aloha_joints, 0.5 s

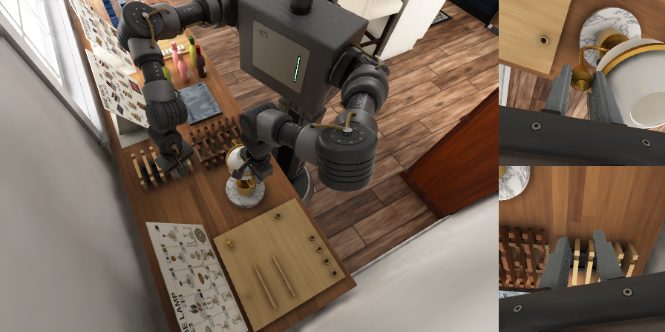R joints 108 0 -123 83 -59 21 85, 561 -52 272, 0 0 -100, 100 -3 0, 27. L joints 110 22 -114 129 -66 5 3, 407 157 289, 0 0 -100, -20 -98 0, 24. Torso joints 867. Base. Camera 720 412 1079, -36 -33 -87, -68 74 0
[1.928, 0.378, -1.988, 2.250, -1.148, 0.088, 0.045, 0.22, 1.882, 0.008, -2.147, 1.447, -1.037, 0.374, 1.478, 0.25, 0.867, 0.000, 0.000, 0.000]

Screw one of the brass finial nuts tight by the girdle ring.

[1.937, 0.377, -2.000, 2.255, -1.137, 0.087, -0.387, 0.00, 1.882, 0.007, -2.146, 1.450, -1.037, 0.372, 1.481, 0.25, 0.867, 0.000, 0.000, 0.000]
